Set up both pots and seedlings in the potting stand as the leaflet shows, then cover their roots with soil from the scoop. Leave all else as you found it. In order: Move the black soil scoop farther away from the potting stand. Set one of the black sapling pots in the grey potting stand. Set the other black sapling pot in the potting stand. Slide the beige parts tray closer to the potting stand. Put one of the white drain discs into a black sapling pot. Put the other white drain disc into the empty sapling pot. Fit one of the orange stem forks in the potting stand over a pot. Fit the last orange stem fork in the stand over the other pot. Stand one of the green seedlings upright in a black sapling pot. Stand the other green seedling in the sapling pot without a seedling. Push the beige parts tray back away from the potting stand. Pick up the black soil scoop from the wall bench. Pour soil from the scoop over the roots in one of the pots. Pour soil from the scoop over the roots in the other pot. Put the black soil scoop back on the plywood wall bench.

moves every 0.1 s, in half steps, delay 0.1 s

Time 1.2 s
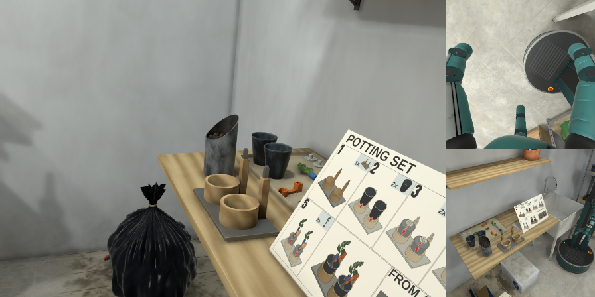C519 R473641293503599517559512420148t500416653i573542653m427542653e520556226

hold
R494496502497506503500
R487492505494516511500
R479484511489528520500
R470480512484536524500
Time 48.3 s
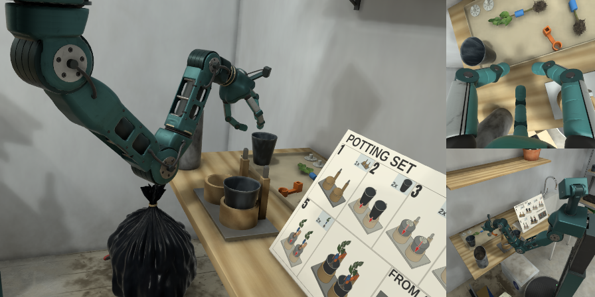C519 R528575535549584522463543418040t500472652i525514653m476514652e468588477

R495534604497468493500
R500524606499470487500
R508512605505474485500
R511508597507480484500
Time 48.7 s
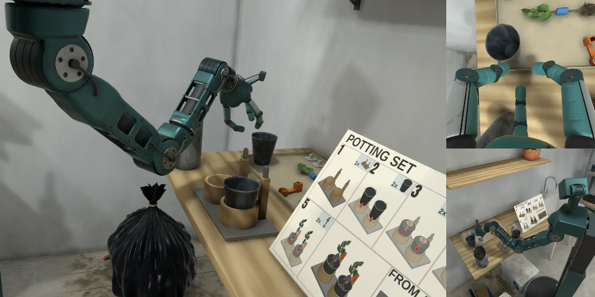C519 R528582557546583531486541410040t500472652i525514653m476514652e468583483

R514510583508486484500
R514522555506492489500
R513536527504496494500
R508528510
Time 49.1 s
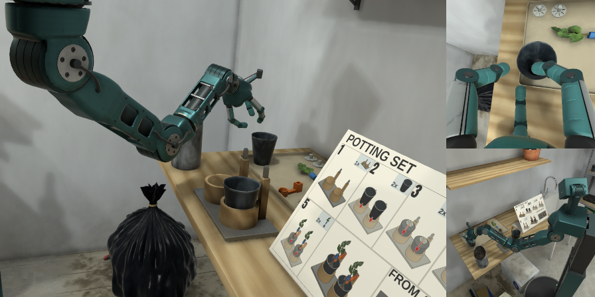C519 R531584575550577539499546411040t500472652i525514653m476514652e469578488

R504512500
hold
hold
R503520503
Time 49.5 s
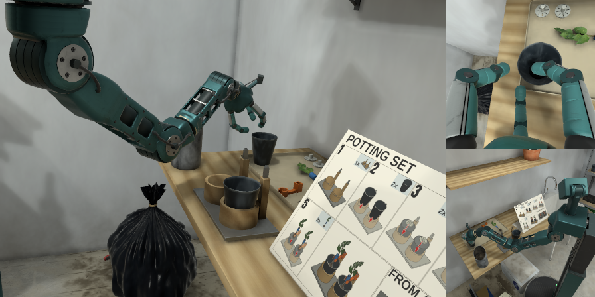C519 R532587576551576540501547412040t500472652i525514653m476514652e469578487

R507538508499500498500
R508544510
R508538510
R507534508
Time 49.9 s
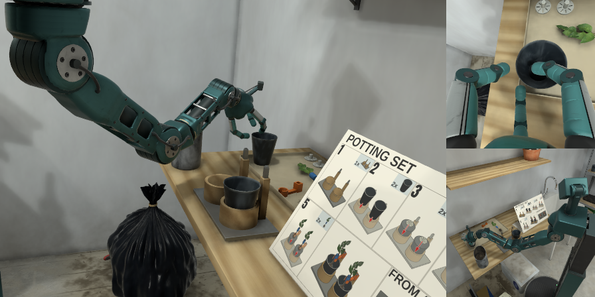C519 R534594577551576540501546411040t500472652i525514653m476514652e468579487

R507530506
R505518502
R503506501
R500500500
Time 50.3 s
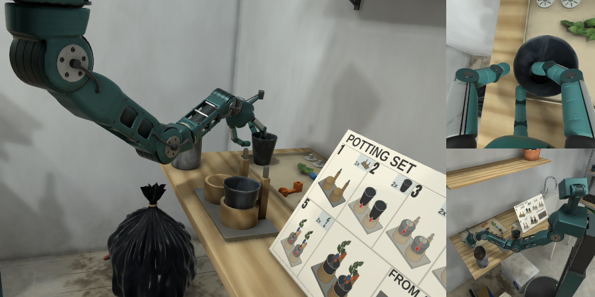C519 R535600578551576540501546411040t500472652i525514653m476514652e469579487

hold
Rt500502500i497499500m502499500
Rt500504500i496497500m504498500
Rt500504500
Rt500504500i495497500m504498500
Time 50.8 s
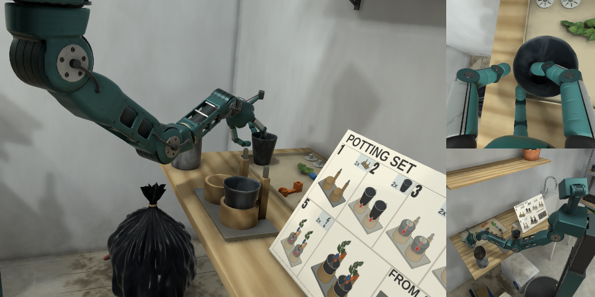C519 R535600578551576540501546411036t500474652i523513653m477513652e469579487

Rt500504500i496497500m504498500
Rt500504500i495497500m504498500
Rt500504500i495497500m504498500
Rt500504500i495497500m504498500
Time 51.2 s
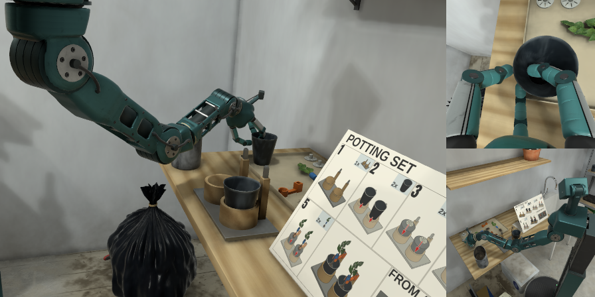C519 R535600578551576540501546411025t500479652i517510653m482511652e469579487

Rt500504500i495497500m504498500
Rt500504500i495497499m504498500
Rt500504500i495497499m504498500
Rt500504500i495497500m504498500
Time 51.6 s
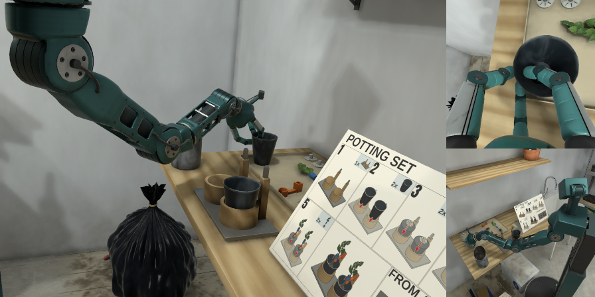C519 R535600578551576540501546411014t500484652i512507653m486508652e469579487

Rt500504500m504498500
Rt500504500i496498500m504497500
Rt500502499i496498498m503498498
Rt500506496i490494493m509495494
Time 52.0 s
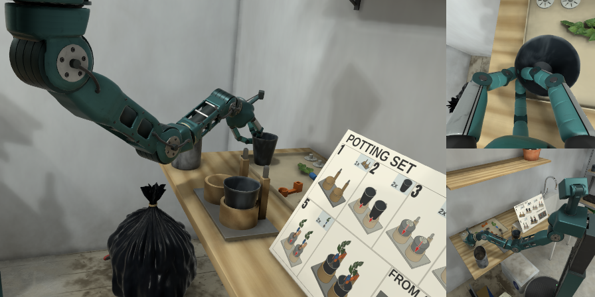C519 R535600578551576540501546411006t500488653i508505653m490506653e469579487

Rt500510494i484491489m514492491
Rt500511494i483490488m514492491
hold
Ri484491489
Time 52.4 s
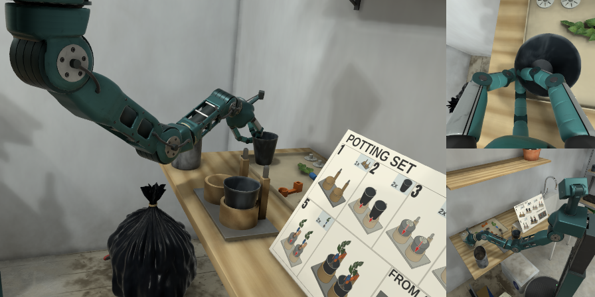C519 R535600578551576540501546411002t500490651i507504652m492505651e469579487

hold
Rm512494492
hold
R500496500
R500476500
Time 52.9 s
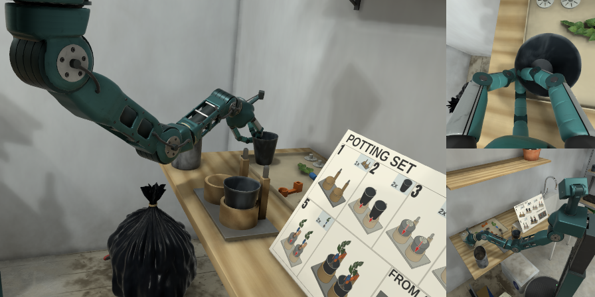C519 R535600578551576540501546411001t500491651i508504652m492504651e469579487

R498456494501500502500i483490489m512495493
R490454476505496513500m512495493
R483466453510492524500m512495494
R471480430513486531500m512495494
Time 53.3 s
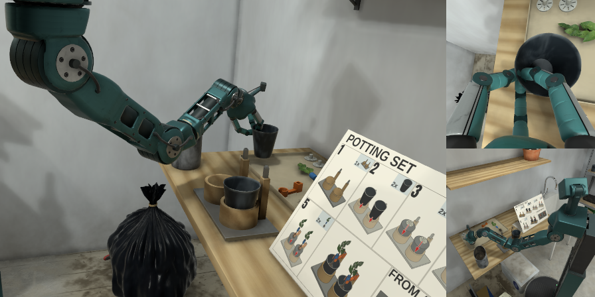C519 R533592575546578543500549413001t500491651i508504652m492504651e470579486

R463486414514480533500m512495493
R458484407512476530500t501508496m512496493
R455478406511474521500t501508496i483489488m512496493
R453478407509474516500t501508496i483489488m512496493
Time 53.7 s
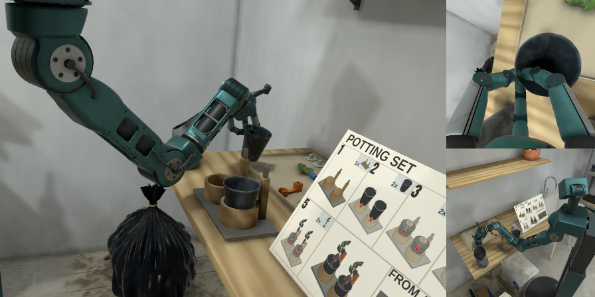C519 R525588557522580556501557418001t500491651i508504652m493504651e472587474

R451478408507474512500t501508496i483489488m512496493
R450478410507474506500t501508496i483489488m512496493
R447478412506472500500t501508496i483489488m512496493
R445480412505472496500t501508496i483489488m512497493
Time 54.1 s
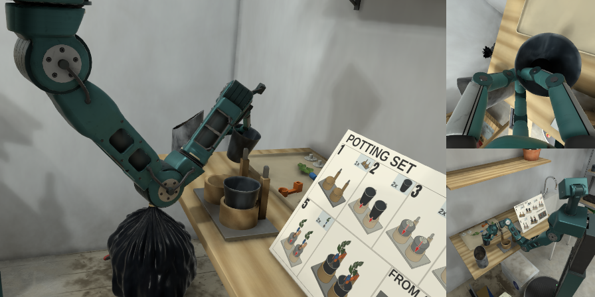C519 R513583538506577564513563423001t500491651i508504652m493504651e473594462

R448480411503472492500t501508496i483489488m512497493
R454478409500474485500t501508496i483489488m512497494
R461476406500476478500t501508496i483489488m512497494
R471474402499478470500t501508496i483489488m512497494
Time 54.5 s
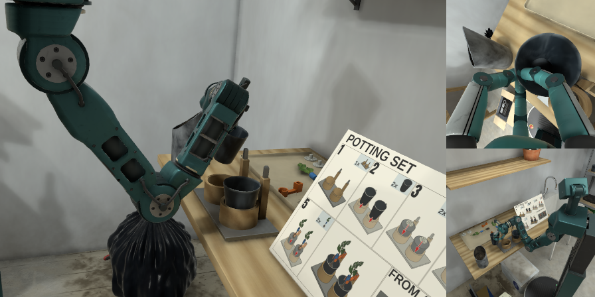C519 R503578519502575566533562429001t500491651i508504652m493504651e472598452

R481478402497480467500t501508496i483489488m512497494
R490498418493486468500t501508496i483489488m512497494
R497522439494492474500t501508496i483488488m512498494
R498538468497494486500t501508496i483488488m512498494
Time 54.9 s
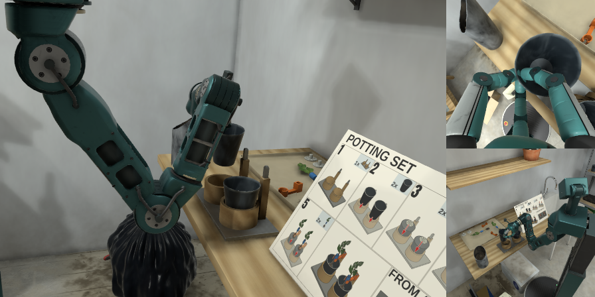C519 R499575500512575565554550432001t500491651i508504652m493504651e473599444

R498540490t501508496i483488488m512498494
R500526500t501508496i483488487m512498494
R500510500t501508496i482488487m511498494
Rt501508496i482488487m511498494
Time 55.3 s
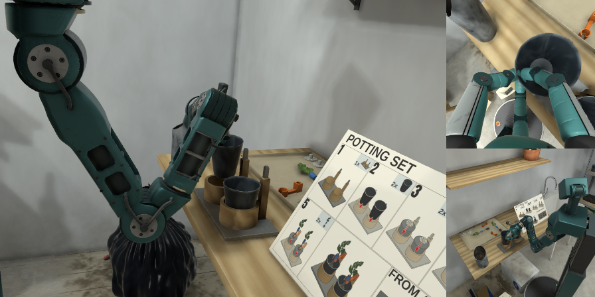C519 R499582497514575564557547433001t500491651i508504652m493504651e467603440

Rt501508496i482488487m511498494
R500502500499500498500t501508496i482488487m511499494
R499518503500500496500t501508496i482488487m511499495
R497536503502500495500t501507496i482488487m511499495
R497544503t501507496i482488487m511499495
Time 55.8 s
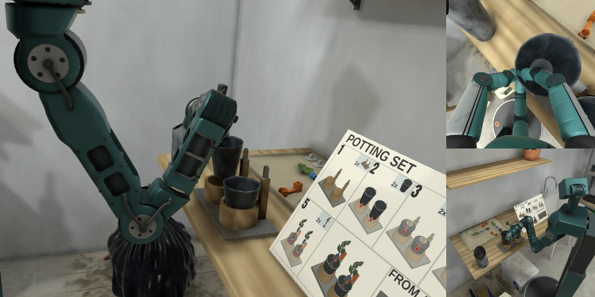C519 R499584497515575564558546433001t500491651i508504652m492504651e466604440

R498544501t501507496i482488487m511499495
R500540500t501507496i482488487m511499495
R502532499t501508496i482488487m511499495
R503526501t502507496i482488487m511499495
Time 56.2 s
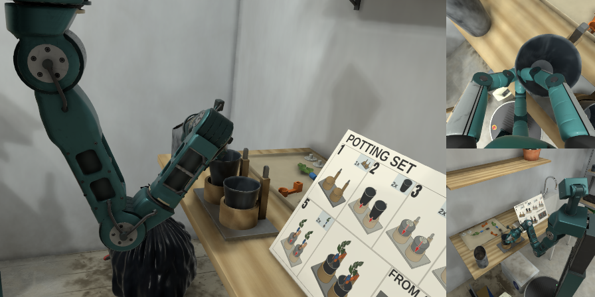C519 R499593498515575565559546433001t500491651i508504652m492504651e457607438

R503522501t502507496i482488487m511500495
R501514502t502507496i482488486m511500495
Rt502507496i482488486m511500495
Rt502507496i482488486m511500495
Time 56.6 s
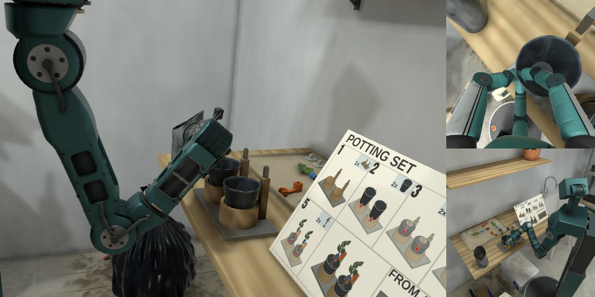C519 R498597498515575565558546433001t500491651i508505652m492505651e454608437

Rt502507496i482488486m511500495
Rt501505498i486490491m508499497
Rt500502499i495497497m503500499
Rt500499500i501500500m499500500
Rt500499500m499501500
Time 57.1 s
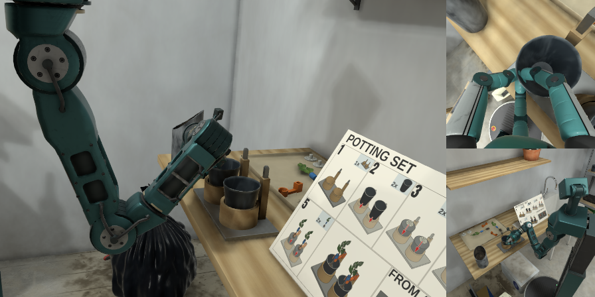C519 R498597498515575565558546433002t500491651i508505652m492505651e454608437

Rt500498500i501501500m498501500
Rt500498499i502501499m497502500
Rt500494500i506504500m494503501
Rt500489501i510506500m488507501
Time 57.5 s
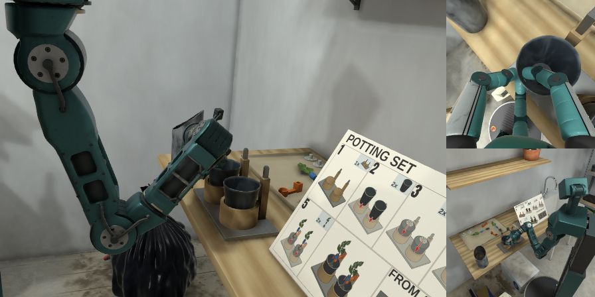C519 R499598498516575565558546433007t500489651i510506652m490506651e454608437

Rm490506501
Rt500494501m494503501
hold
hold
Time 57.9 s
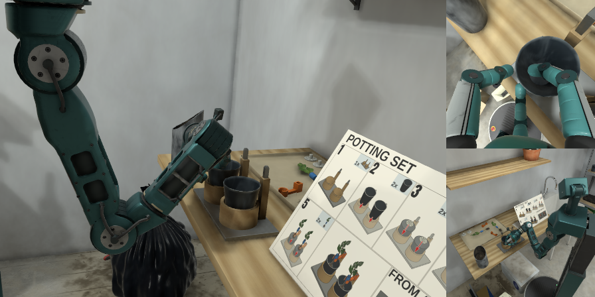C519 R499598498516575565559546433029t500478652i520511652m480512652e454608437

hold
hold
R498478494
R495454493502498499500
R490444508504492500500
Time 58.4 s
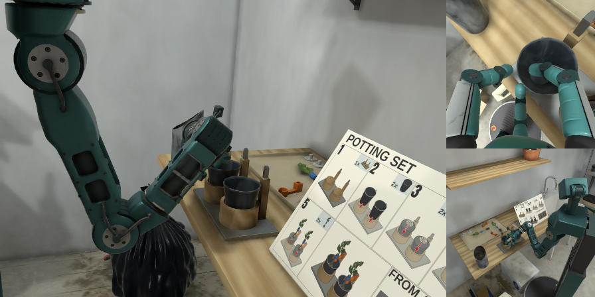C519 R498594497516574565559546433030t500477652i520512652m480512652e455608437

R487448531508484503500
R495458561511478506500
R510470582511476506500
R534488588505484507500
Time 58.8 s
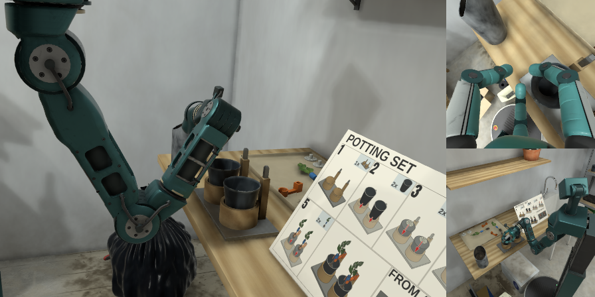C519 R497584506505570571565552444030t500477652i520512652m480512652e464604442

R554504584497492503500
R566518577489498500500
R570524571484502498500
R571530568481506495500
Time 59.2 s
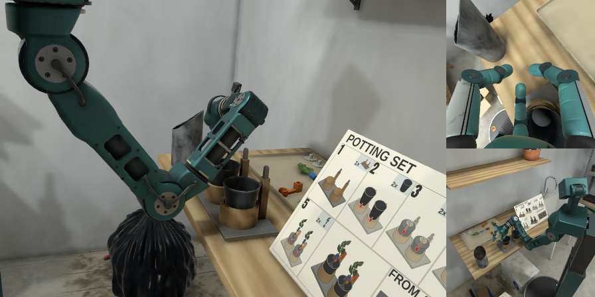C519 R508586524499574568567551446030t500477652i520512652m480512652e475596452

R572534566477506492500
R573538563473506487500
R573536563468506481500
R569532563467506472500
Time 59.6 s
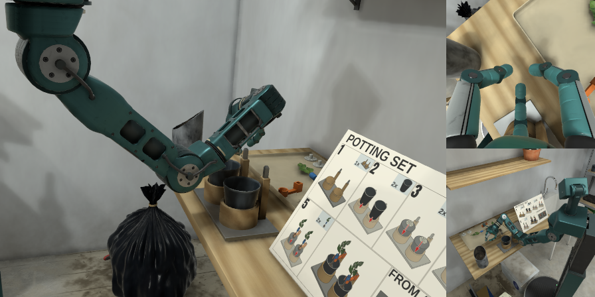C519 R524593538505585553568536436030t500477652i520512652m480512652e483585464

R565528560467506466500
R560526551466506464500
R551522540465504462500
R540518529468500463500
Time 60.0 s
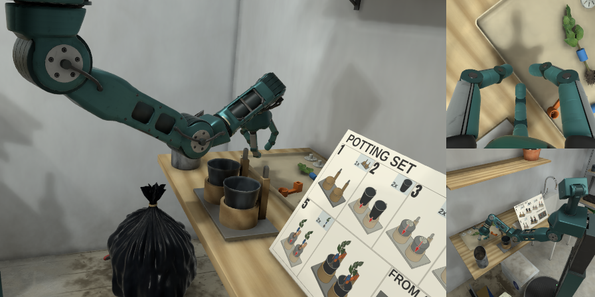C519 R538599549527592530570503429030t500477652i520512652m480512652e487571478

R532518521474496468500
R520528511482496477500
R510536504491498489500
R504526500
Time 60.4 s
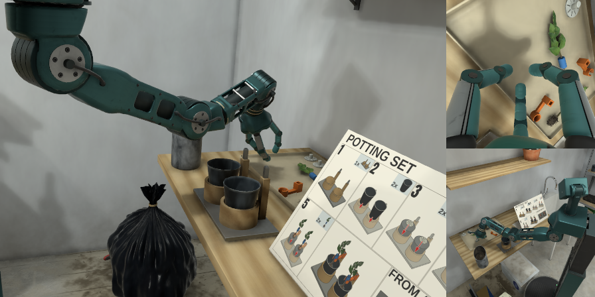C519 R544605553544589515570477432030t500477652i520512652m480512652e485563486

hold
hold
R499500498
hold
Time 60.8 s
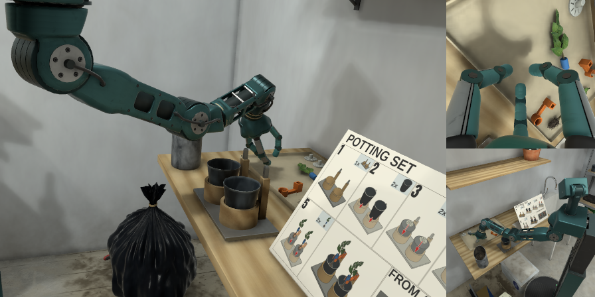C519 R544607553545588515570477432030t500477652i520512652m480512652e485563486

hold
R502518499
R502536499
R500538500
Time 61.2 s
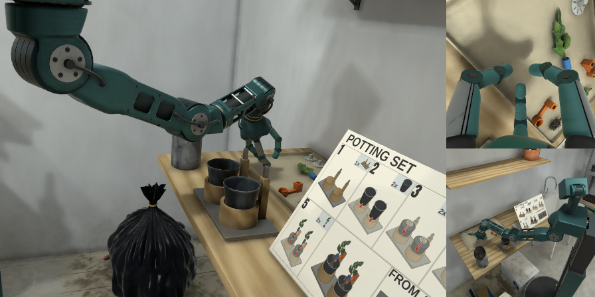C519 R544609553545588515570477432030t500477652i520512652m480512652e485564486

R497530499
R489518494
R480506489500498500500
R476500484500494500500t500499500
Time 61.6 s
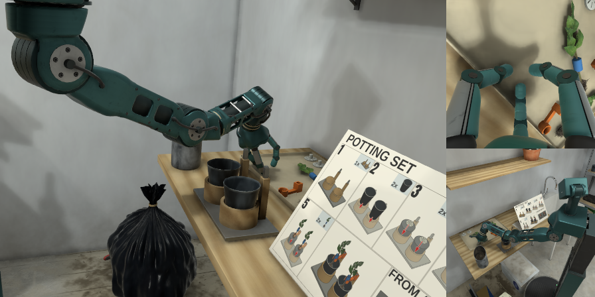C519 R543615552545588515570477432030t500478652i520512652m480512652e483567485

R476500479500492500500
R476502478500490500500
R476502478500490500500
R475502476500490500500
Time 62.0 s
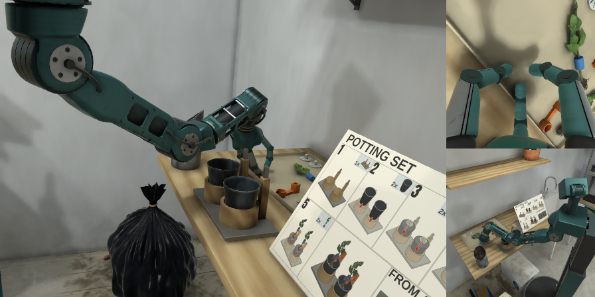C519 R538614548544588518574476437029t500477652i520512652m481511652e480575481

R475502476498490501500
R475502476498490501500
R475502476500490500500m498501501
R476502478500492500500
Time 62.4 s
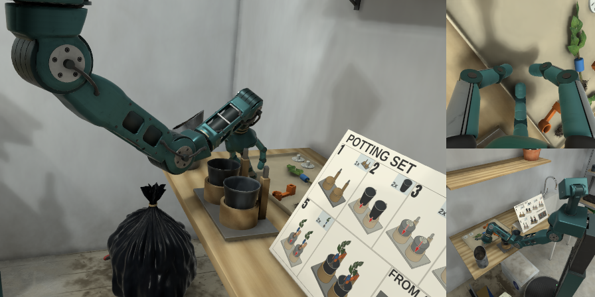C519 R532615543542588521579476443029t500477652i520512652m481511652e477581478

R476502478500492500500
R476502479500492500500
R476502479500492500500m498501500
R478502479501492502500
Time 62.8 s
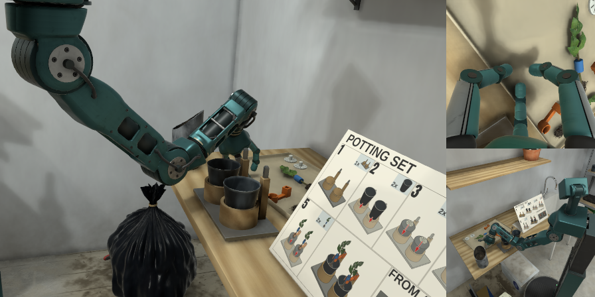C519 R527614538541588524582476448030t500477652i520512652m481511653e474586474

R479502480499494503500
R488502487498496501500m497502501
hold
hold
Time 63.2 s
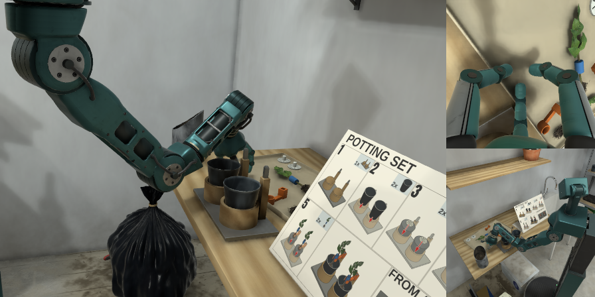C519 R523615535540588526584476452030t500477652i520512652m480511652e472589471

R498502494
R494502490t500500501
R492502486
R495502487
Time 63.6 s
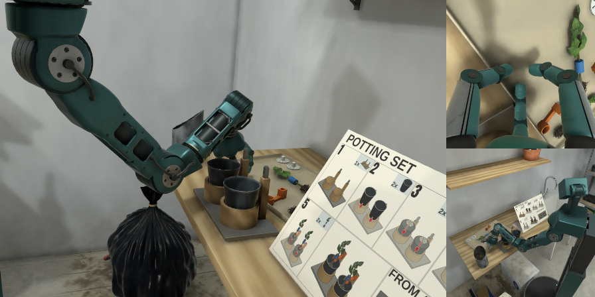C519 R523615534540588526584476452030t500477652i520512652m480512652e472590471

R496502491
hold
Rt500499500
hold
R502498499
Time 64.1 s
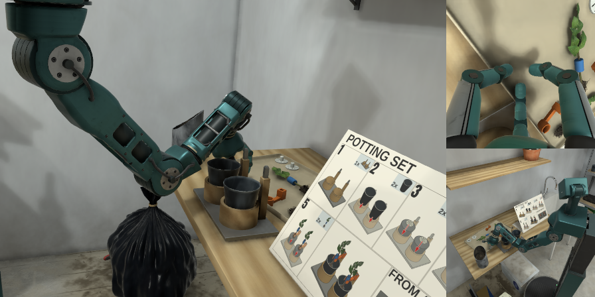C519 R522614532540588526584476452030t500477653i520512652m480511652e471591470

R511480506
R522460512501500497500
R534454521503492490500m501500500
R538462525503484481500
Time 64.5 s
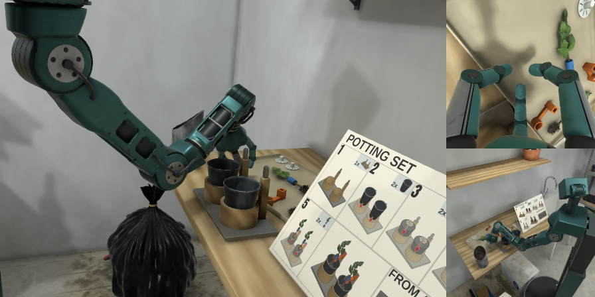C519 R525609534541588526584475452032t500476653i520512652m478513653e474588472

R539476527502474473500
R535490529501468465500
R533498528501464461500
R530498527499464461500
